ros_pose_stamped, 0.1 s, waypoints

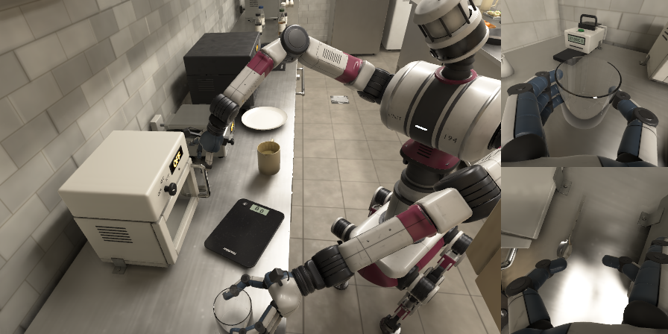R 715 -473 84, 40 -25 -88, -36 -93 11, 50, tips 0 -35 130, 23 100 132, 0 33 132, -23 100 132. L 917 35 81, 92 -31 -24, -32 -95 0, 72, tips 0 48 145, 23 -41 147, 0 -43 147, -23 -42 147. Camera 1036 310 718, -44 -64 -63, -79 60 -6
right_pose: {position: {x: 0.7147, y: -0.4728, z: 0.0840}, orientation: {x: 0.955, y: -0.165, z: 0.227, w: 0.094}}
right_gripper: {position: 0.0501}
right_thumb: {thumb_x: 0.0000, thumb_y: -0.0347, thumb_z: 0.1304}
right_index: {index_x: 0.0230, index_y: 0.0995, index_z: 0.1319}
right_middle: {middle_x: 0.0000, middle_y: 0.0331, middle_z: 0.1323}
right_ring: {ring_x: -0.0230, ring_y: 0.0995, ring_z: 0.1319}
left_pose: {position: {x: 0.9167, y: 0.0349, z: 0.0810}, orientation: {x: 0.778, y: -0.129, z: 0.606, w: 0.100}}
left_gripper: {position: 0.0725}
left_thumb: {thumb_x: 0.0000, thumb_y: 0.0476, thumb_z: 0.1450}
left_index: {index_x: 0.0230, index_y: -0.0408, index_z: 0.1467}
left_middle: {middle_x: 0.0000, middle_y: -0.0426, middle_z: 0.1467}
left_ring: {ring_x: -0.0230, ring_y: -0.0423, ring_z: 0.1467}

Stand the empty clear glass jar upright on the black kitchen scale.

right_pose: {position: {x: 0.7140, y: -0.4736, z: 0.0840}, orientation: {x: 0.955, y: -0.165, z: 0.227, w: 0.094}}
right_gripper: {position: 0.0503}
right_thumb: {thumb_x: 0.0000, thumb_y: -0.0350, thumb_z: 0.1308}
right_index: {index_x: 0.0230, index_y: 0.1035, index_z: 0.1280}
right_middle: {middle_x: 0.0000, middle_y: 0.0331, middle_z: 0.1315}
right_ring: {ring_x: -0.0230, ring_y: 0.1035, ring_z: 0.1280}
left_pose: {position: {x: 0.8738, y: -0.0048, z: 0.0994}, orientation: {x: 0.770, y: -0.178, z: 0.597, w: 0.136}}
left_gripper: {position: 0.0583}
left_thumb: {thumb_x: 0.0000, thumb_y: 0.0266, thumb_z: 0.1431}
left_index: {index_x: 0.0230, index_y: -0.0290, index_z: 0.1457}
left_middle: {middle_x: 0.0000, middle_y: -0.0298, middle_z: 0.1457}
left_ring: {ring_x: -0.0230, ring_y: -0.0295, ring_z: 0.1456}
